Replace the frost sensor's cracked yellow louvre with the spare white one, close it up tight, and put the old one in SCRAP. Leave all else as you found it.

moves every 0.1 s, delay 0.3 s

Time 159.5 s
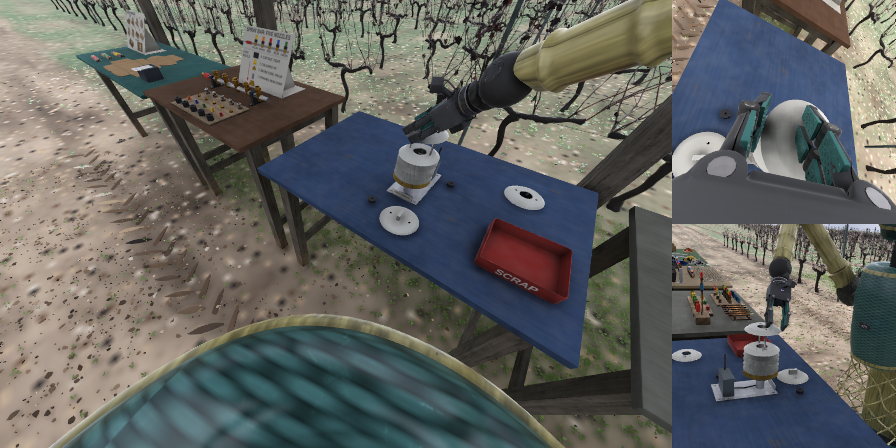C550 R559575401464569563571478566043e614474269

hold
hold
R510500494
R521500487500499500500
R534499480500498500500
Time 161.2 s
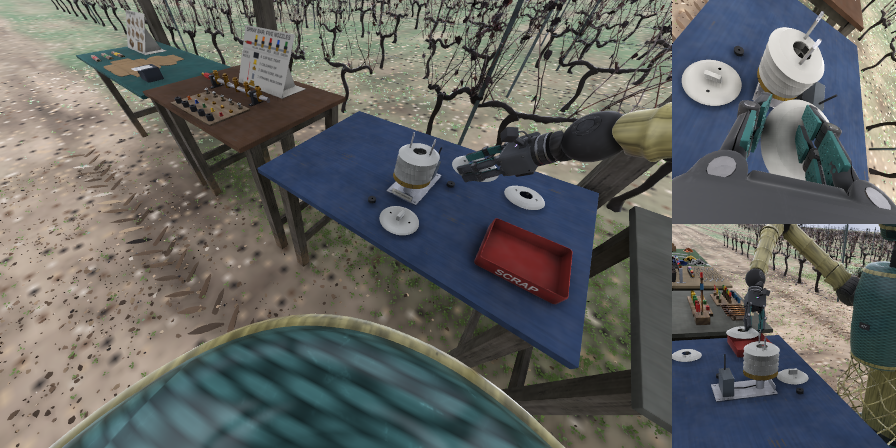C550 R596596380457569558564477574043e652497247

R499547500
R500536500500499500500
R500524499
R499514499
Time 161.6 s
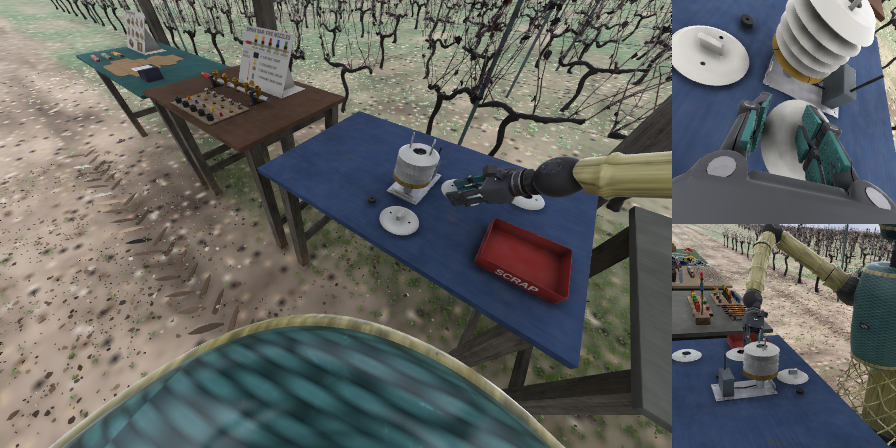C550 R596619380454569556561478576043e659511256

R499508500
hold
R500502500
hold
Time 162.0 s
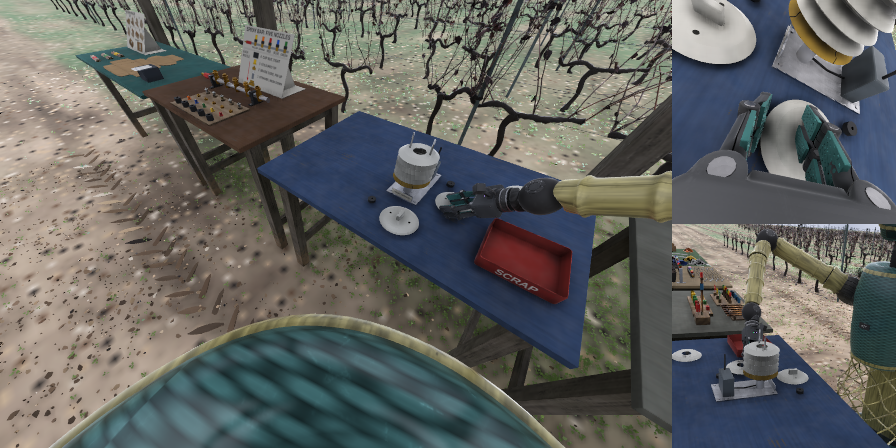C550 R596631380454569556560478577043e662519260

hold
hold
R500500500500500500500
hold
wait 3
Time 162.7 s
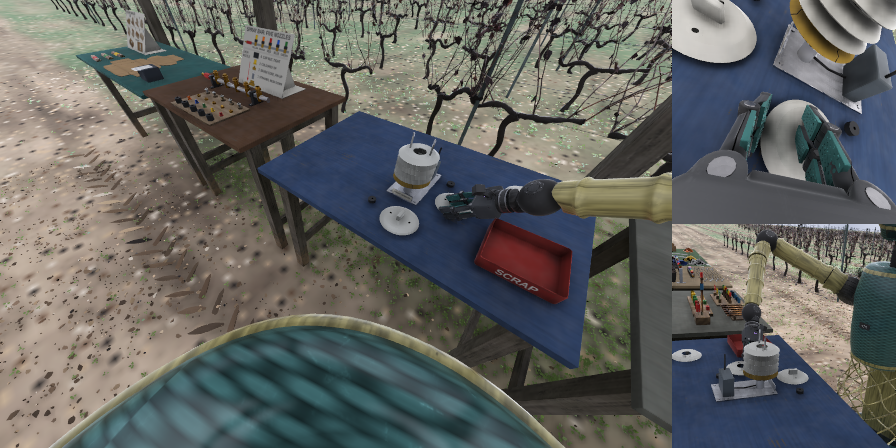C550 R596632380453569556560478577043e662520260

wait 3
R500500500500500500510
R500500500500500500509
hold
hold
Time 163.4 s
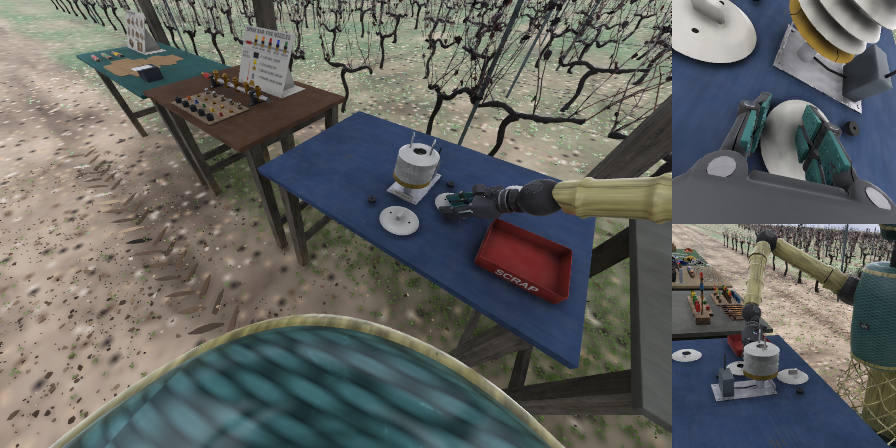C550 R596632380453569556560478577044e662520260

R499498500
R497488498500499499500
R495475497500500499500
R491460499500502499500
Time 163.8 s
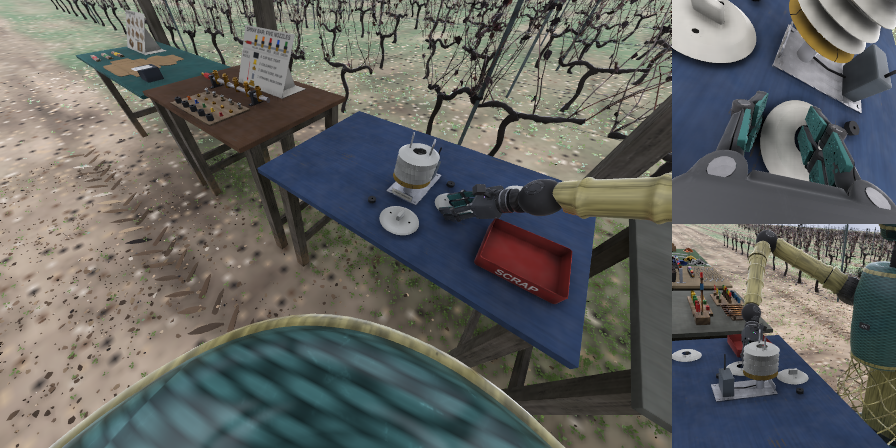C550 R596631380453569556560478577052e662520260

R488451503500503499500
R487447505500503499500
R486447505500504500500
R484448506500504500500
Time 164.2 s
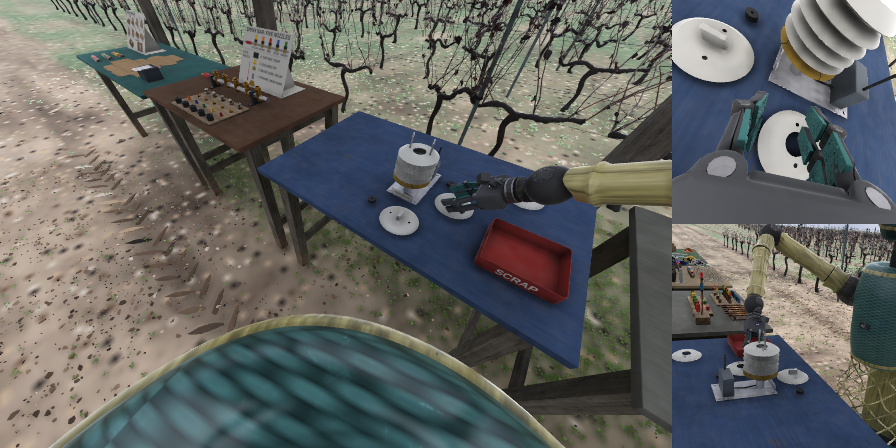C550 R594619379455569557561478576052e658511257

R478451509500504500500e469464495
R469458513500505500500
R462467515500505500500
R455478517500504500500
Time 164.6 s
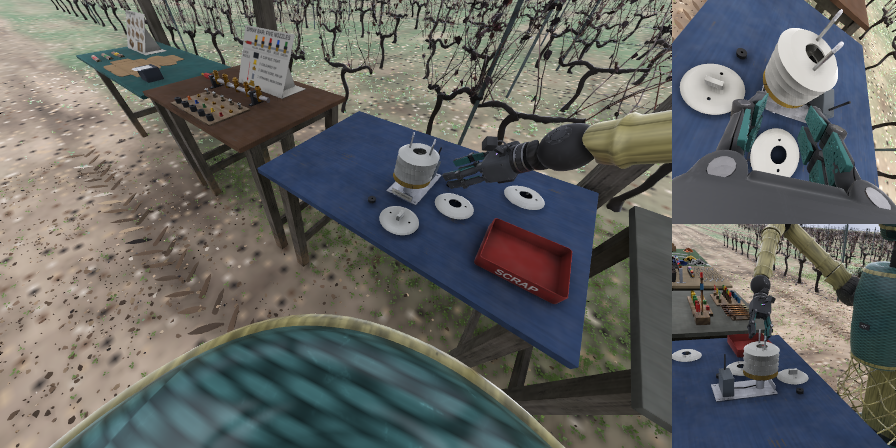C550 R587596382458569559565477572052e646493253

R453488520500504500500
R459498527500503500500
R468504530
R480511525501501501500
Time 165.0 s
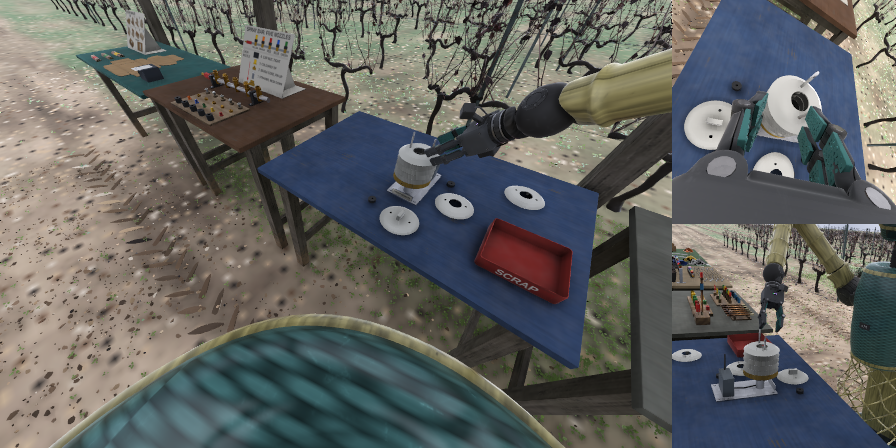C550 R571584388462569561570478568052e629478258

R490514517
R497512508501500500500
R499508502
R500504499
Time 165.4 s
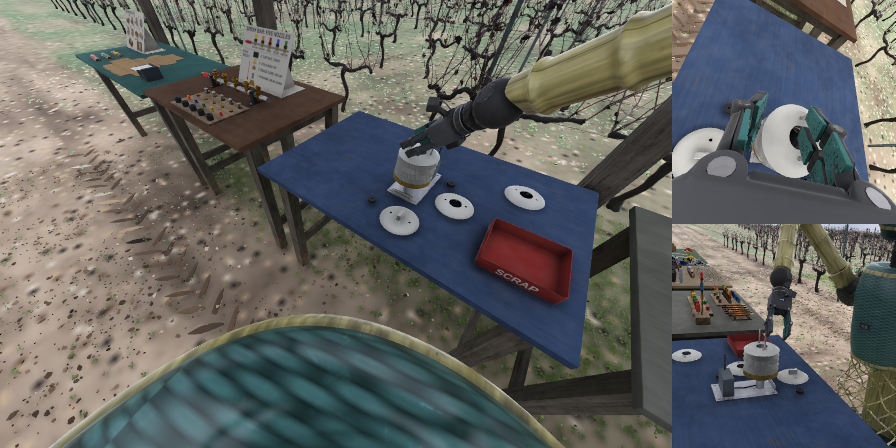C550 R559586399464569563572478566053e615476271

hold
hold
hold
hold
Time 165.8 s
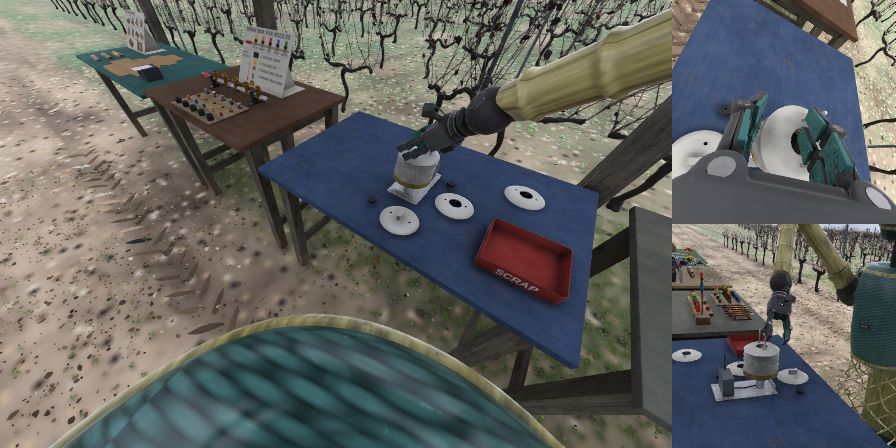C550 R558589401464569563572477566052e615478275

R501507501
R502513502
R502513502
R501508502
R500504500
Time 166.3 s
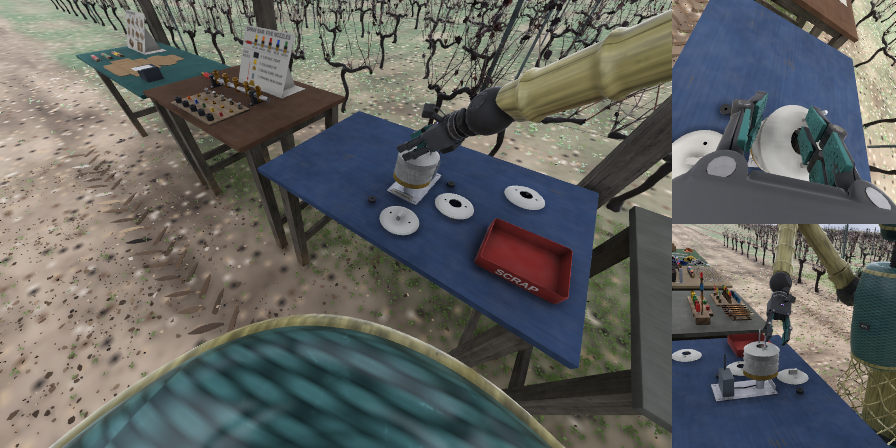C550 R559590401464569563572477566052e615479276

hold
hold
R500499500500500500485
hold
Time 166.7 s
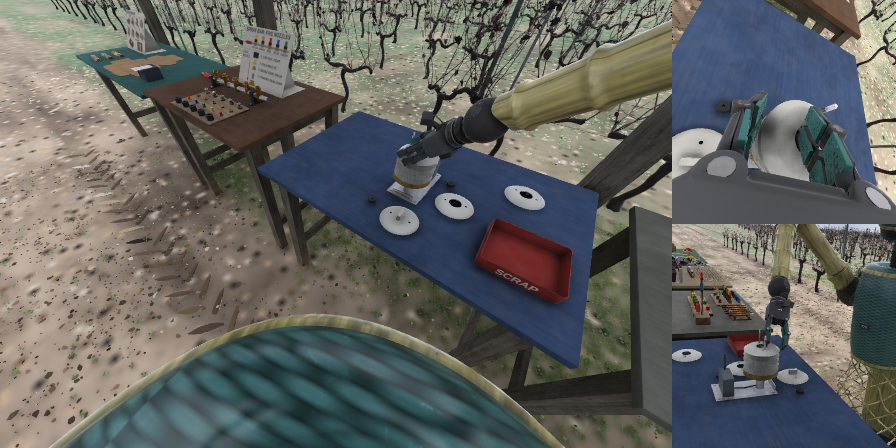C550 R559594401464569563572477566053e617481278

R499500500
hold
R499499500
R500494500
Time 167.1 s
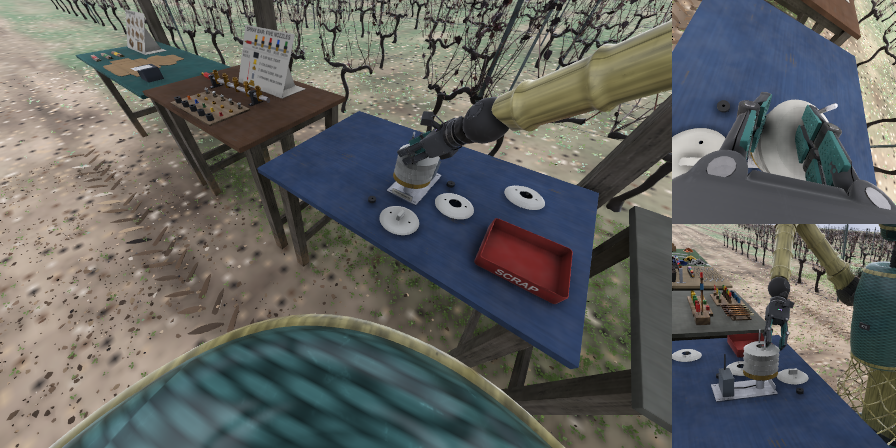C550 R559594401464569563572477566043e617481278

R500486500
R500472500
R499460500
R499459500e493484481
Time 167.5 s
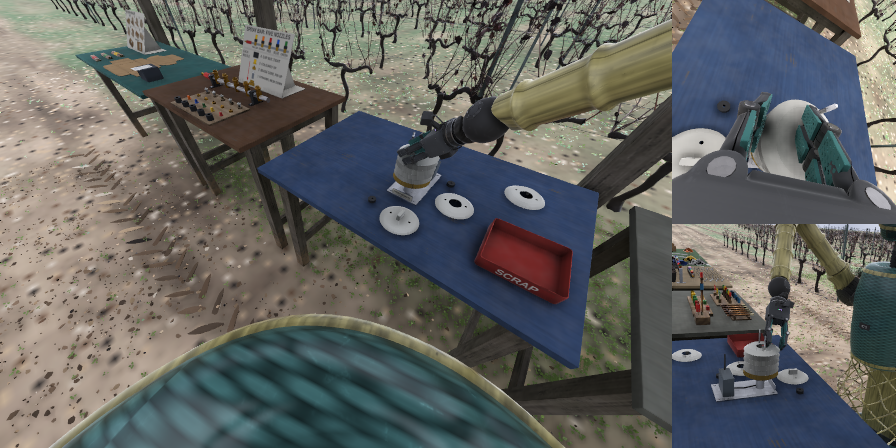C550 R559594401464569563572478566043e616481277

R500468499
R500483500
hold
hold
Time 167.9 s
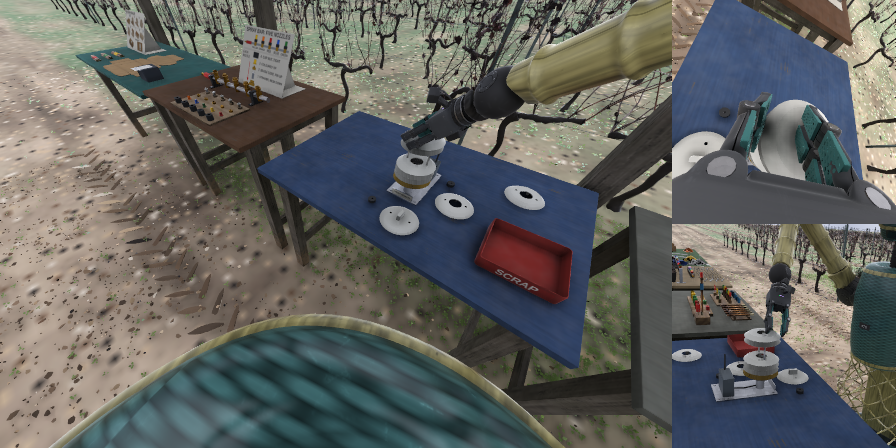C550 R559579401464569563572477566043e613474271

hold
hold
hold
hold
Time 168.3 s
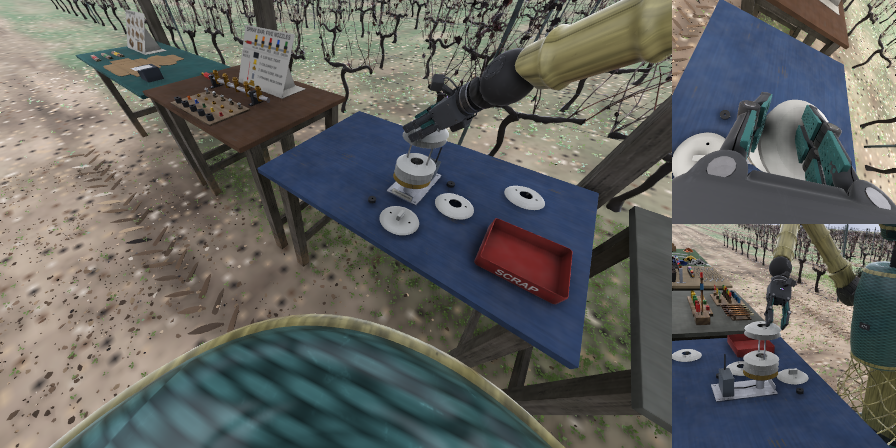C550 R559575401464569563572477566043e613473268

R500510500
R500521500
R500531500
R500534500
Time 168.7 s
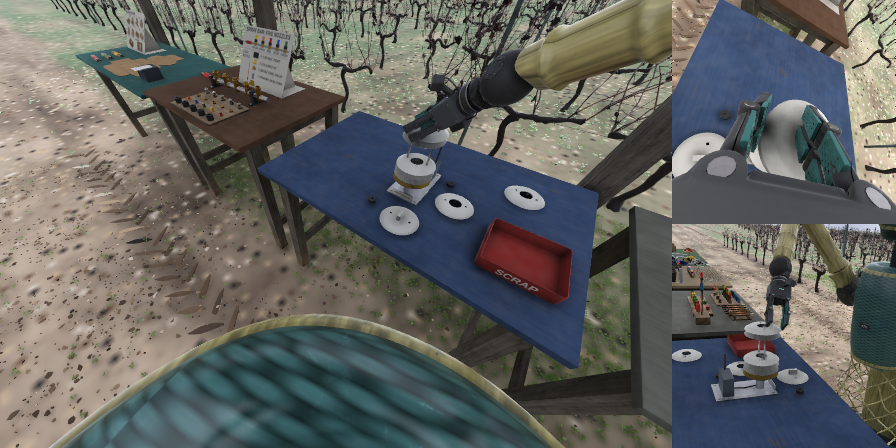C550 R559576401464569563572477566043e613473268

R500530500
R500522500
R499513500
R499507499
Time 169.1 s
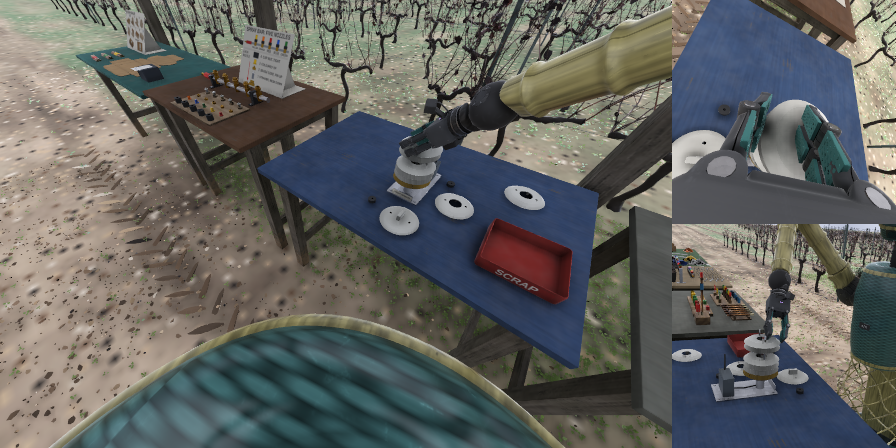C550 R559589401464569563572477566043e615478274

R500503499
R500501500500500500510
R500500500500500500509
hold
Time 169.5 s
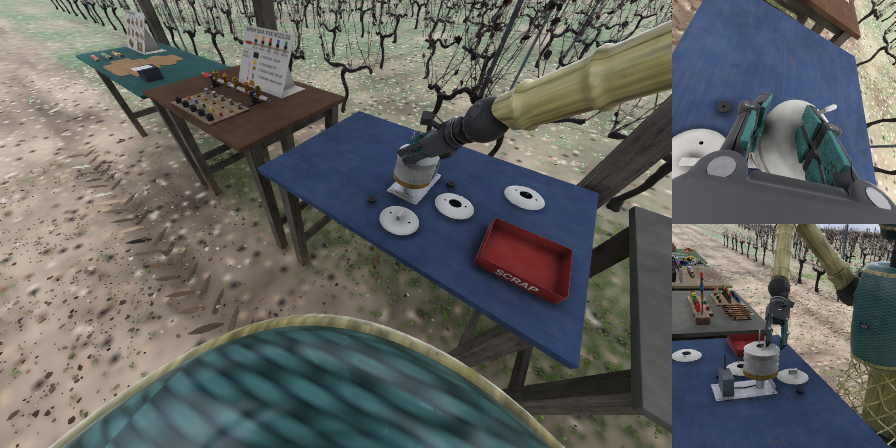C550 R559594401464569563572477566043e617481278

hold
hold
hold
R500500500500500500485
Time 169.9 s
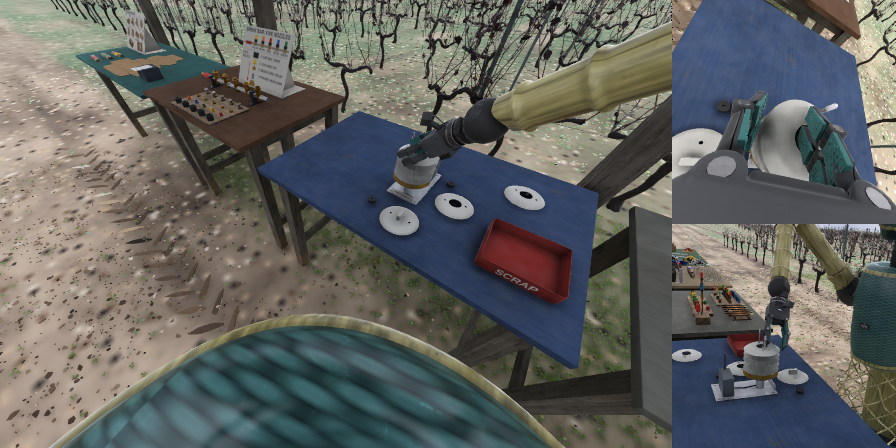C550 R559594401464569563572477566052e617481278

hold
hold
hold
R499499500
R499494500
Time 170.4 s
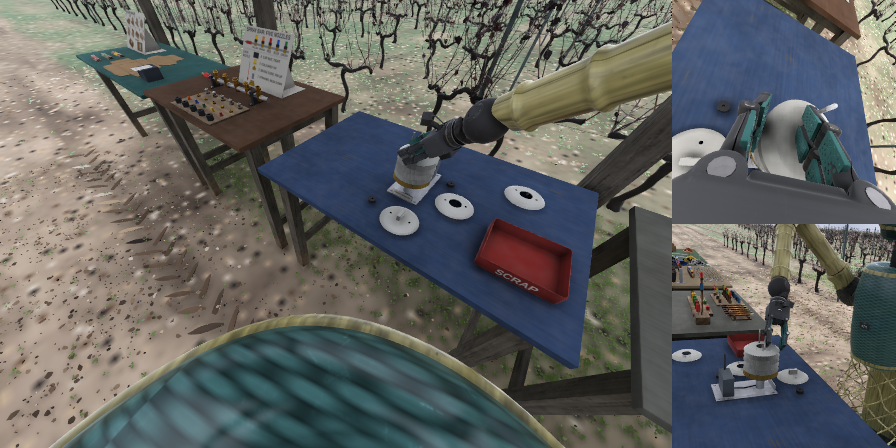C550 R559594401464569563572477566043e617481278

R500486500
R500473500
R500462500
R499461500
R499468500
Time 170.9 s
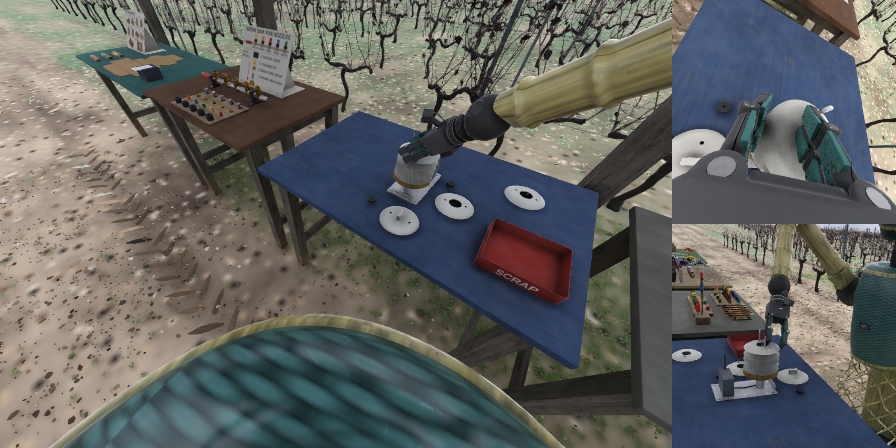C550 R559592401464569563572477566043e616480276

R500482500
hold
hold
hold
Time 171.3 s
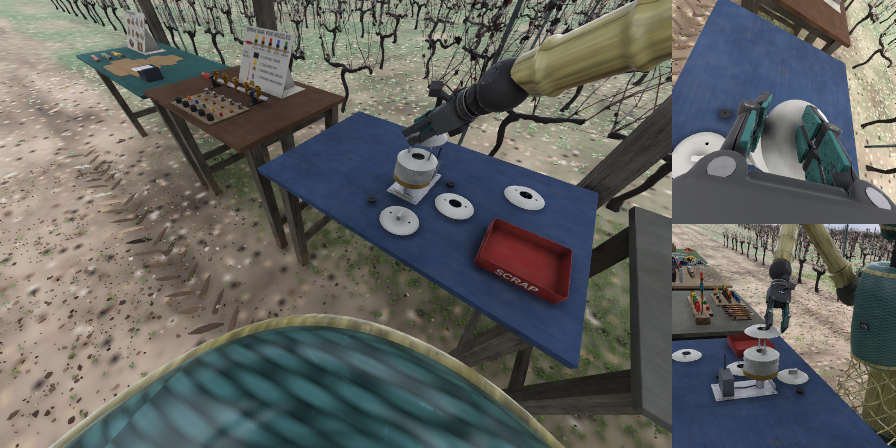C550 R559577401464569563572477566043e613473269

R499500500
hold
hold
hold
hold
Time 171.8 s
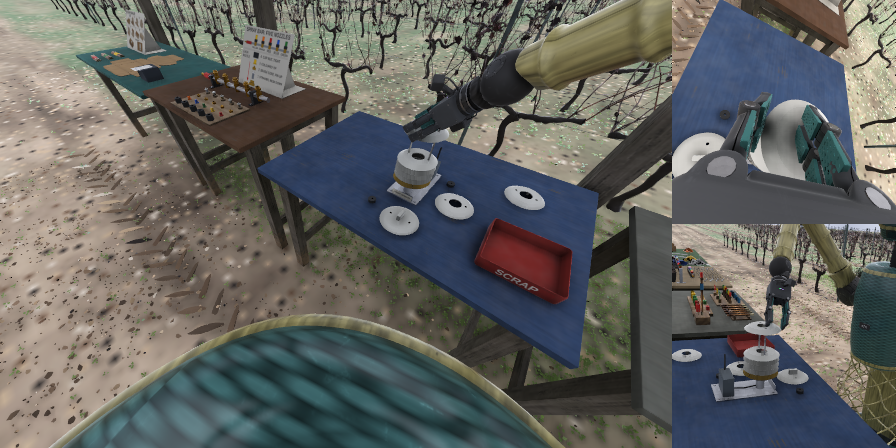C550 R559575401464569563572477566043e612473268

R510500494
R523500488500501500500e516502484
R537499480500502500500e524502475
R545499476500503500500e526502469
R547504474500504500500e527503468
R546512475499504499500e525506472
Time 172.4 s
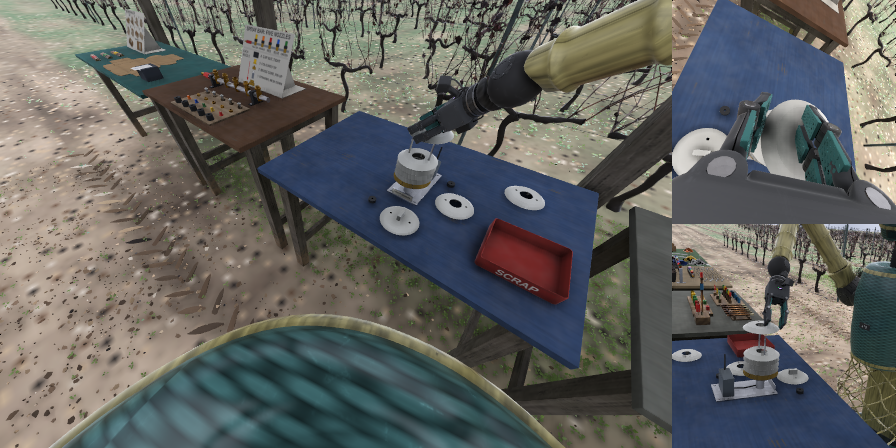C550 R564575399464569563572477565043e616473265

R541523479499504499500e523509482
R533535483500504500500e520513493
R521546489500504500500e516516507
R512552494500504499500e513519518
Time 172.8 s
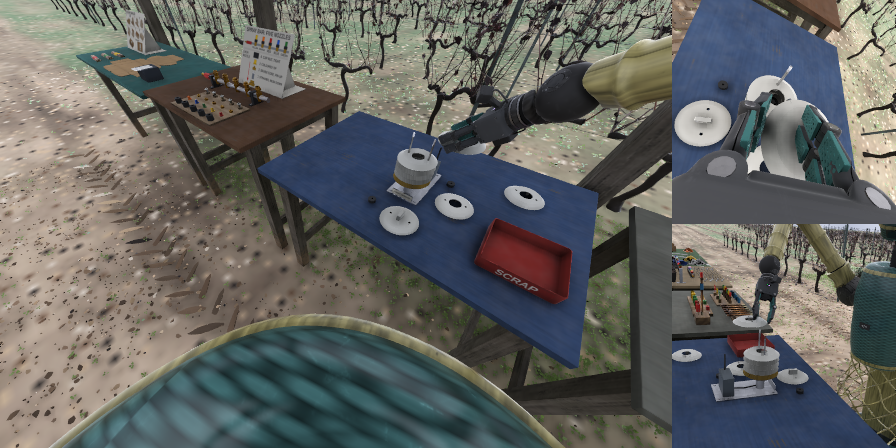C550 R583578388467569565575477562043e628475252

R504555497499503499500
R500554499500503500500
R499553500500503500500
R500550500500503500500
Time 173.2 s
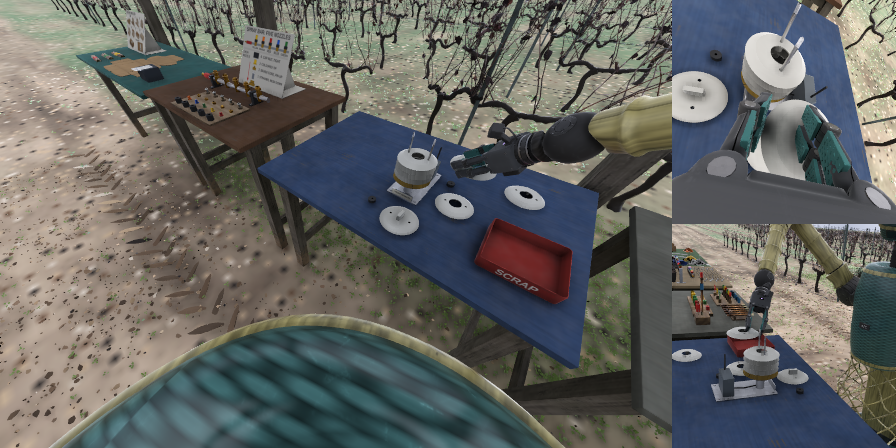C550 R594596383471569567579477557043e636482254

R500539500
R500526499500501500500
R500515499
R499509500
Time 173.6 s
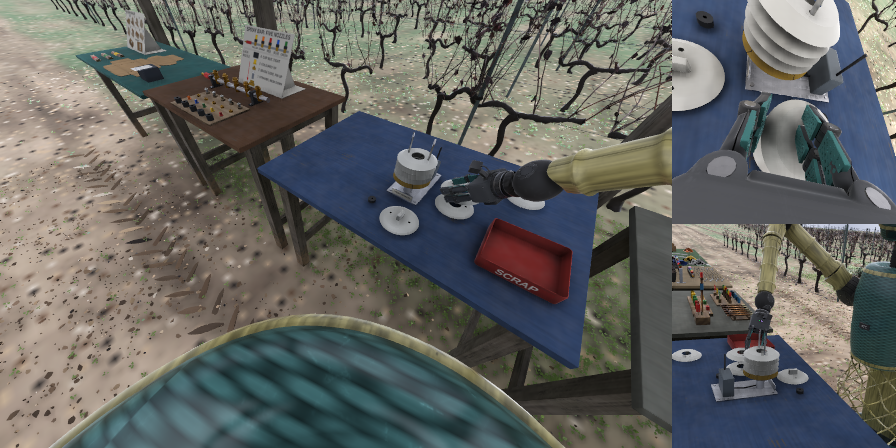C550 R594619383474569568581478554043e640493266

hold
hold
hold
R500500500
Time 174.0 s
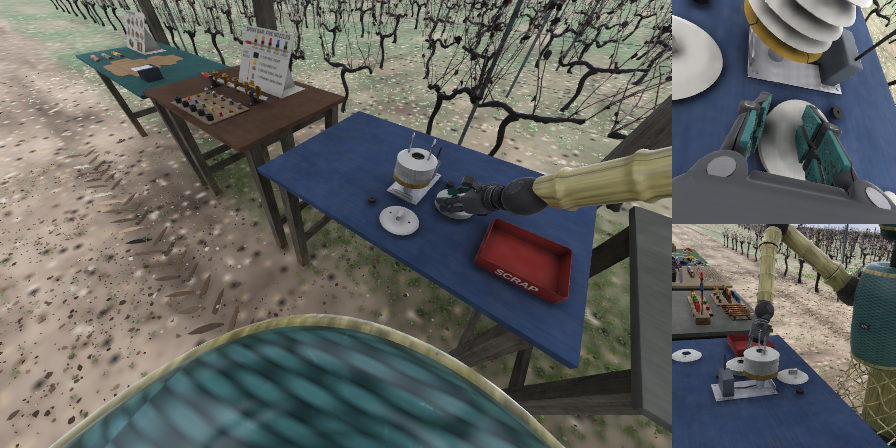C550 R594627383475569568582478553043e642499271

hold
hold
R500500500500501500510
R500500500500501500509
R499500500500500500500
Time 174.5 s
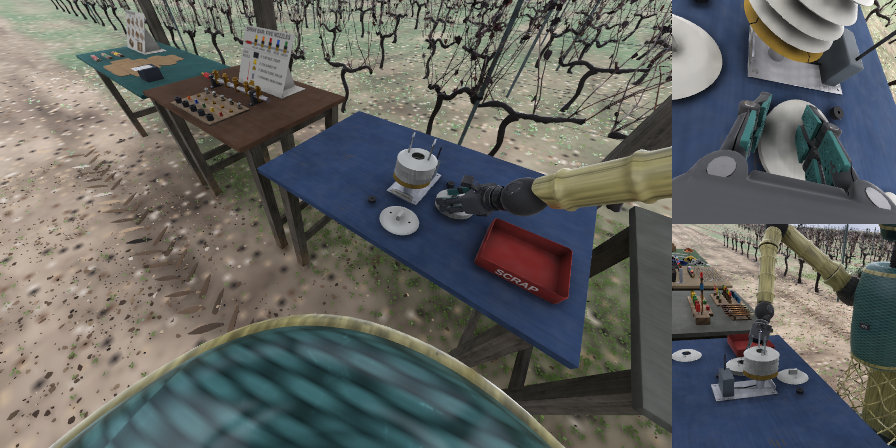C550 R594627383475569568582477553043e642499271

hold
R499493499
R496481498
R492466498500499500500
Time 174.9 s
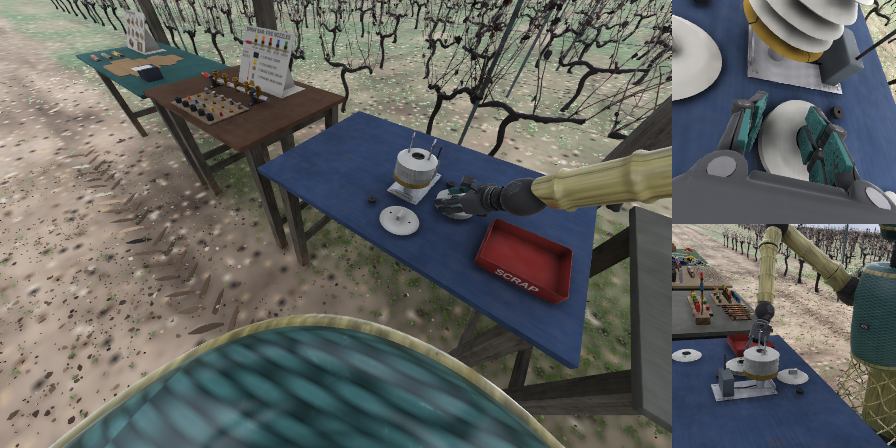C550 R594628383475569568582478553052e642499271

R488454501500497500500
R485448504500495500500
R483447505500495499500
R478451507500495500500
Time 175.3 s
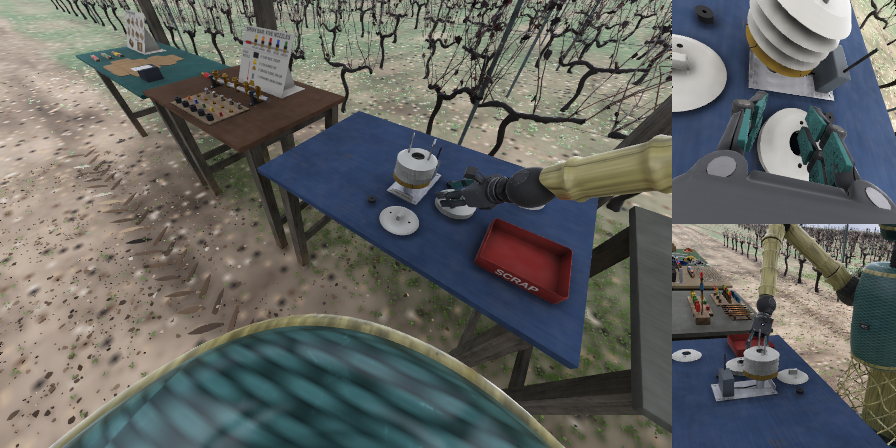C550 R592617382474569568581478554052e640493267

R469456510500494500500
R461467513499494500500
R454479515500494500500
R453491520500495500500
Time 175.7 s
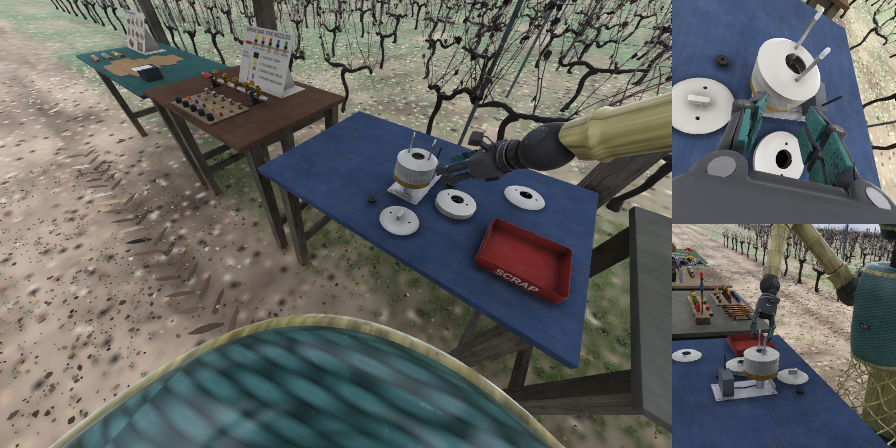C550 R583596385469569566577477560052e632481259

R461500527
R472507528
R483513522501499501500
R492514513
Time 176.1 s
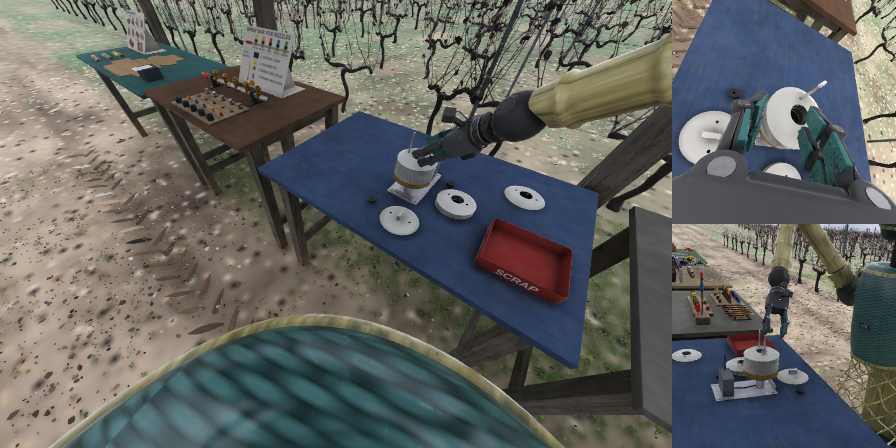C550 R565588392465569563572477566052e621476265

R499511506
R500506501
hold
hold
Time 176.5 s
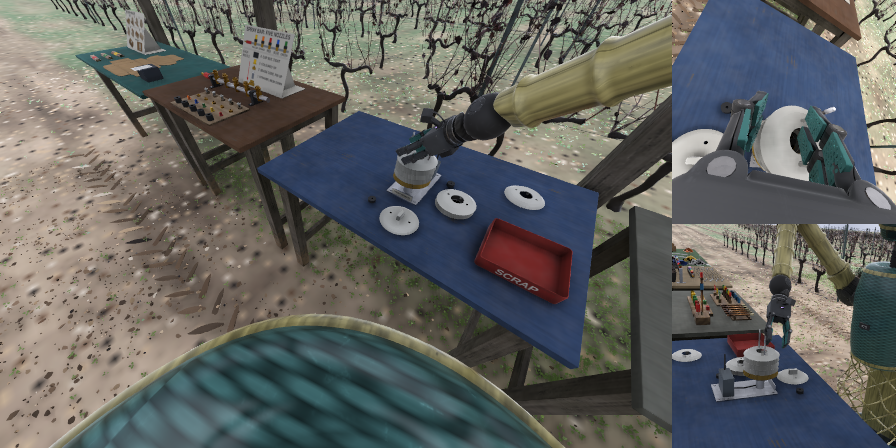C550 R558593401463569563572478566052e615479276

hold
hold
hold
R501507501
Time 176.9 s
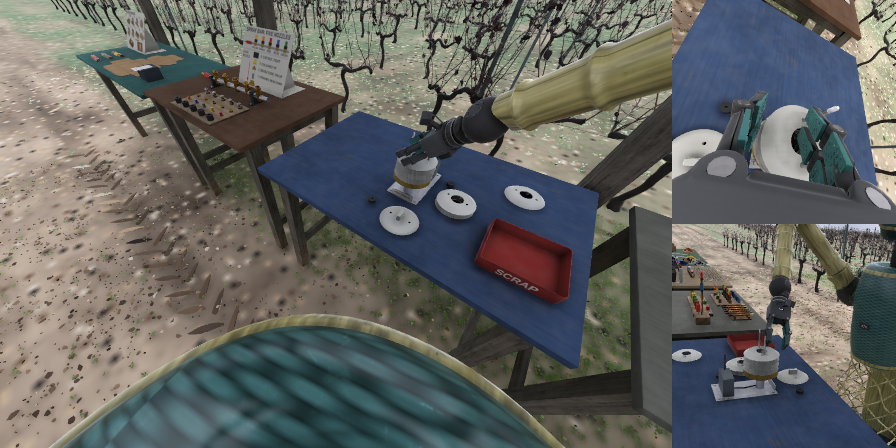C550 R558594401463569563572478566052e616481277

R502513502
R502513502
R501508502
hold
R500501500
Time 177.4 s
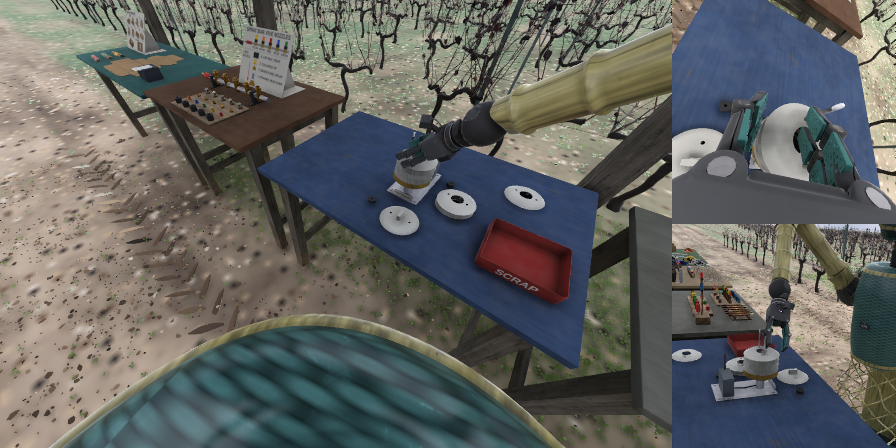C550 R559597401463569563572478566052e617482279

R500500500500500499485
hold
hold
hold
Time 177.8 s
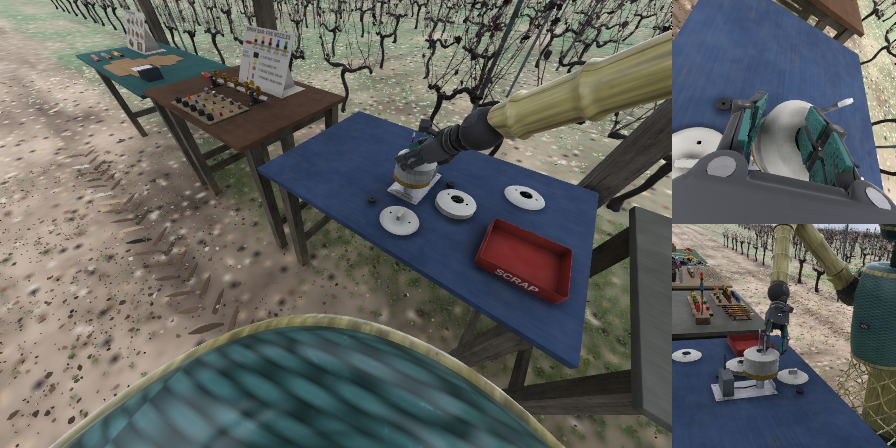C550 R559599401463569563572478566052e618484280

R500499500
R500496500
R500490500
R500479499
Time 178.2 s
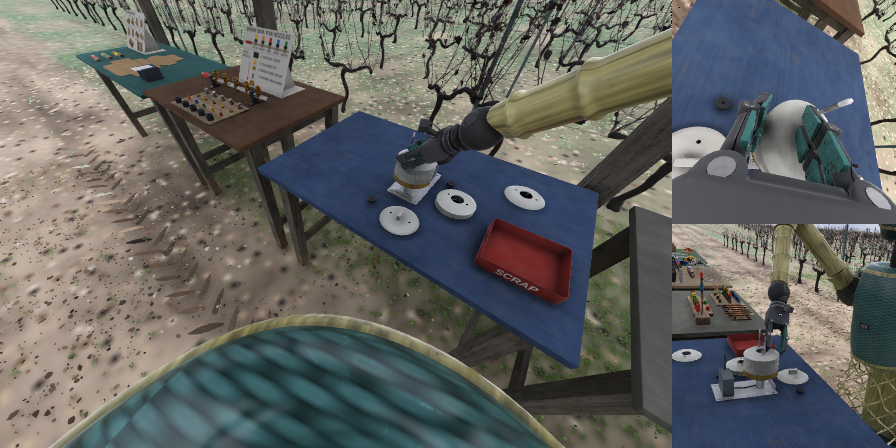C550 R559599401464569563571477566043e617483280

R499468499e495486484
R499461500e494484481
R500461500e492484481
R500467501
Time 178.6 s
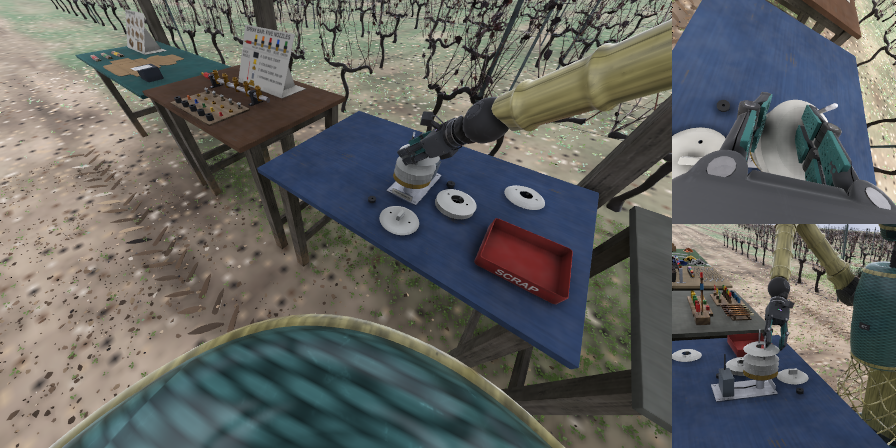C550 R559592401464569563571477566043e616481278

R499474501
R499486500
hold
R500500500
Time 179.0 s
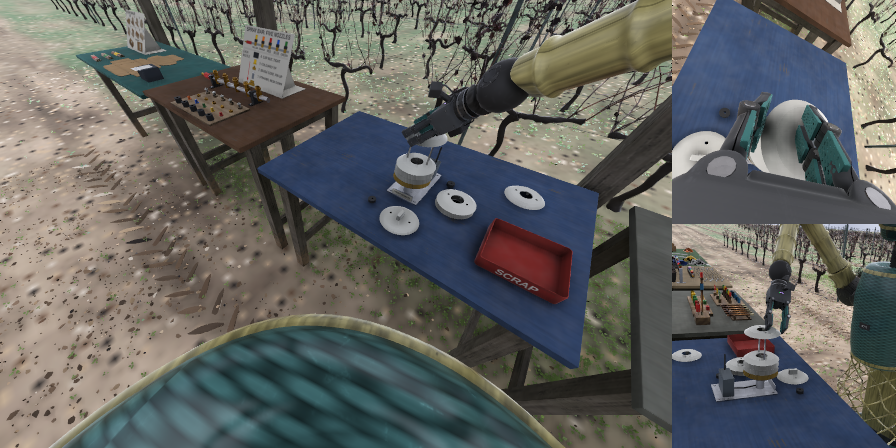C550 R559577402464569563571477566043e613474270

hold
hold
hold
R510500494
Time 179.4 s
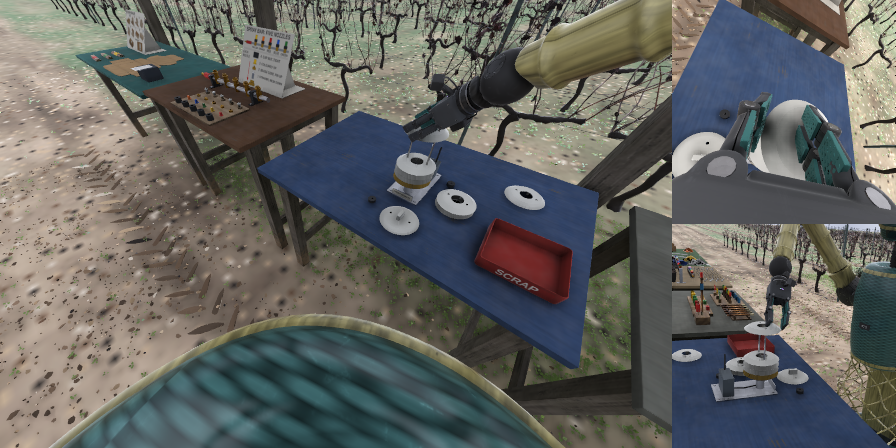C550 R559575401464569563571477566043e612473268

R522500487500499500500
R536499479500498501500
R545500475500497500500
R547501473500496500500
R545505473499496500500e542518466
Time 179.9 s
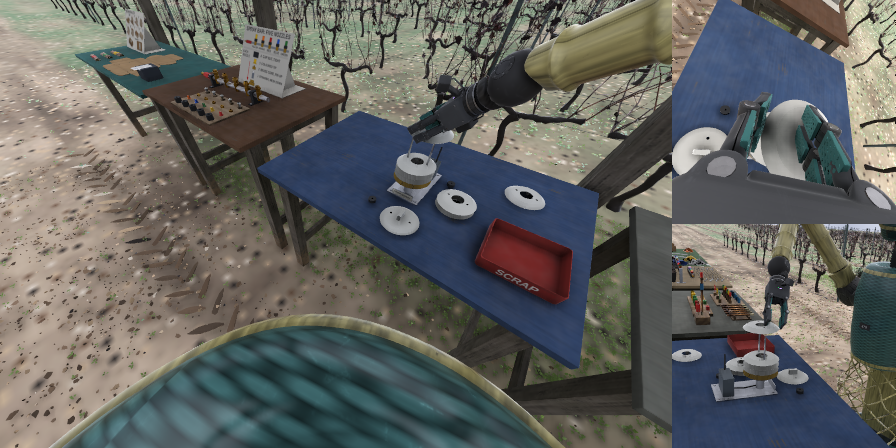C550 R564575399464569563571477566043e617473265

R543515475499496500500e541523472
R539527478500496500500e538527480
R528540484500496500500e534531492
R518547489500496499500e529533503
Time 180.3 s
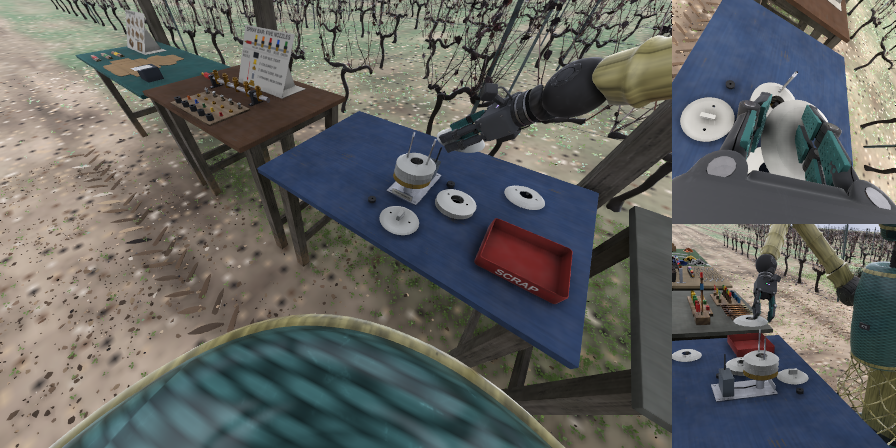C550 R583576387460569561568477570043e634480251

R508552495499497499500e523532512
R502553498499497500500e519532518
R500553500500497500500e517533520
R500550500e516533519
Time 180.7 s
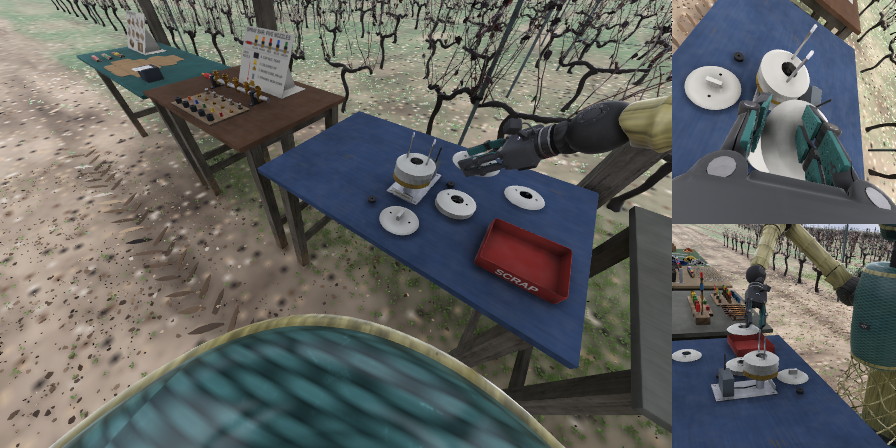C550 R595592380456569558563477574043e649493246

R500539500500498500500e512526514
R499525500e507517510
R499514500e504510506
R499508499
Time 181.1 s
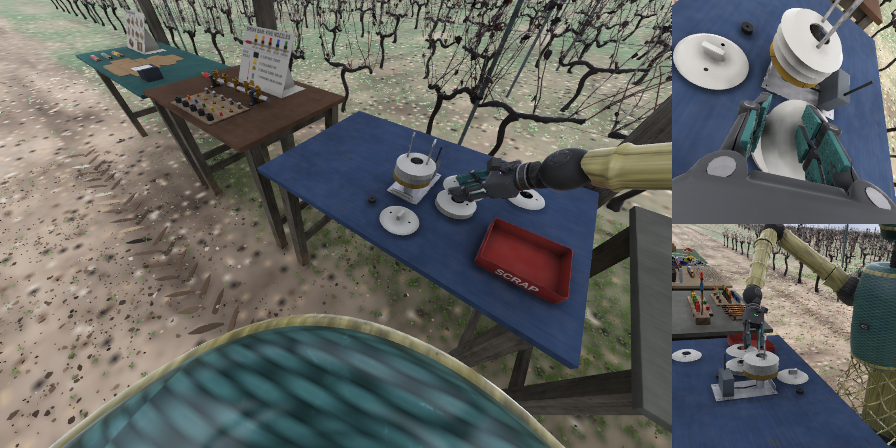C550 R596614380454569556560478577043e657507254

R500504499
hold
hold
hold
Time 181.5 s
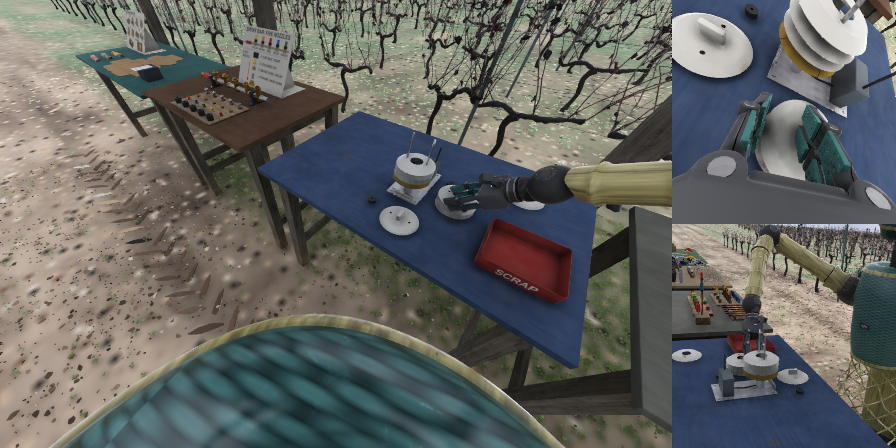C550 R596623380453569555559478577043e660513257

hold
R499500500500500500510
R499500500500500500509
hold
hold
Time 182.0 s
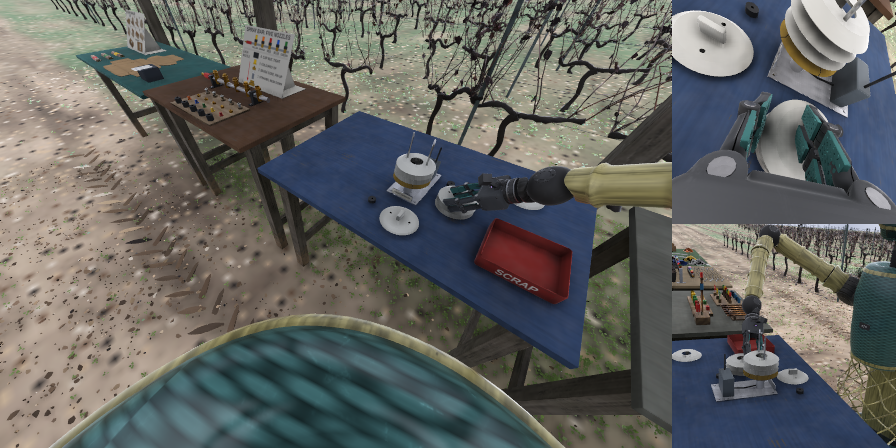C550 R596623379454569556559478577043e660513257

R499494499
R498483497
R494472498500501500500
R488464501500502500500
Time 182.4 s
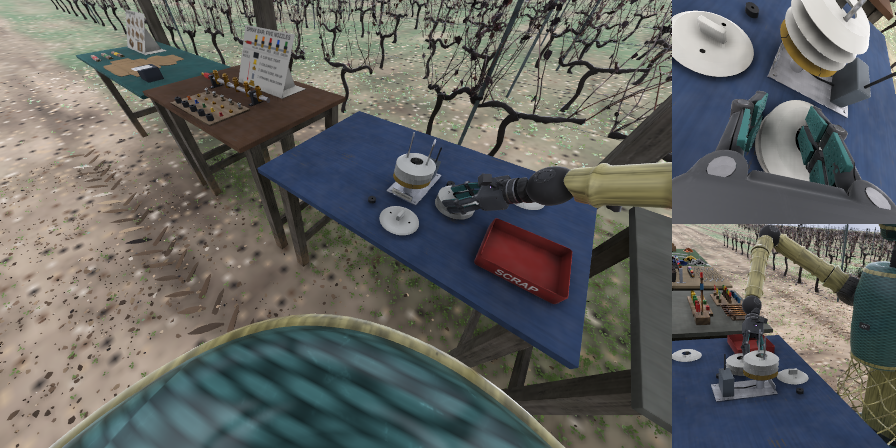C550 R596623379454569556559478577053e660513257

R482461506500504500500
R476458509500505500500
R469460512500505499500
R463466515500506499500
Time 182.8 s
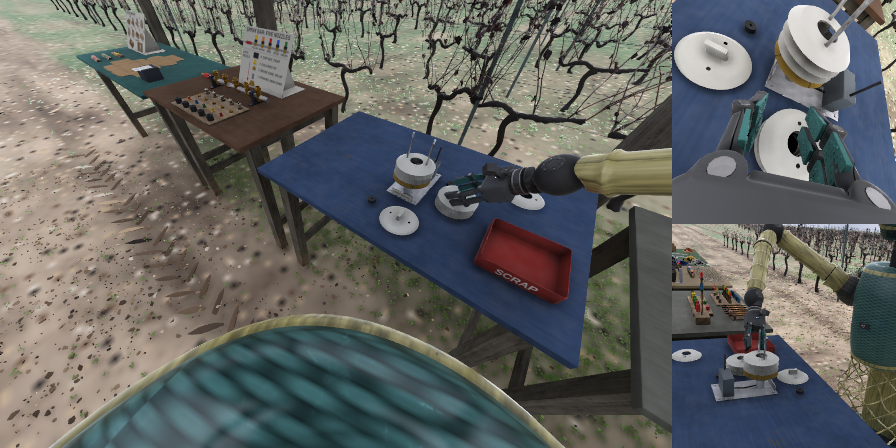C550 R594613379454569556561478576052e656505254

R457476517500506500500
R453485519500506500500
R455495523500505500500
R459501530
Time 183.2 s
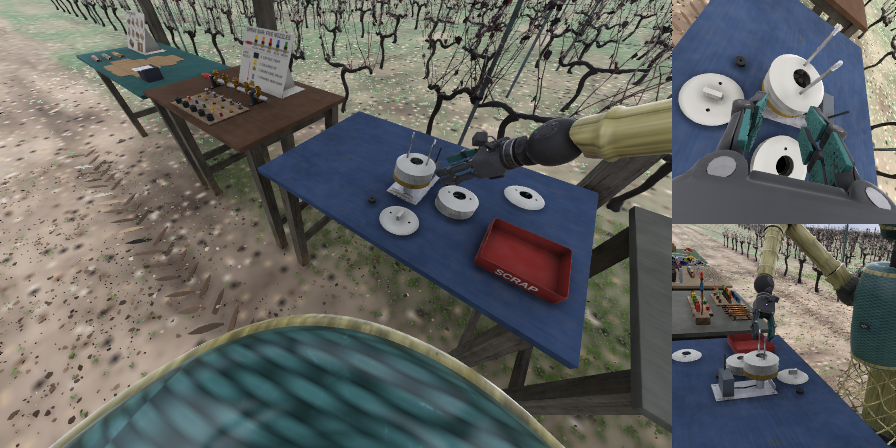C550 R581596384459569560566477571052e639487258

R471508530501501500500
R484513522
R493513512
R498510504500500501500
